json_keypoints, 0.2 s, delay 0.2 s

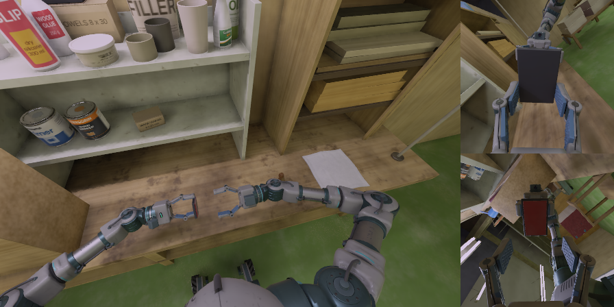R 366 -40 168, 0 100 -1, -70 0 -71, 76. L 393 49 146, -1 -100 1, -72 0 -70, 54. Base. Head -14 51. Camera 108 -19 778, 60 -15 -78, -25 -97 0
{"right": {"points": [366.1, -160.1, 168.7, 400.1, -40.1, 202.3, 332.7, -40.2, 133.8]}, "left": {"points": [394.2, 168.8, 144.2, 366.9, 48.7, 119.8, 419.8, 48.9, 171.3]}, "base": [0.0, 0.0, 0.000], "head": [-0.251, 0.897]}

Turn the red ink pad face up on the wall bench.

{"right": {"points": [366.1, -154.3, 170.7, 400.0, -34.2, 204.3, 332.7, -34.4, 135.9]}, "left": {"points": [394.2, 168.7, 144.3, 370.1, 48.7, 123.0, 416.5, 48.8, 168.3]}, "base": [0.0, 0.1, 0.000]}
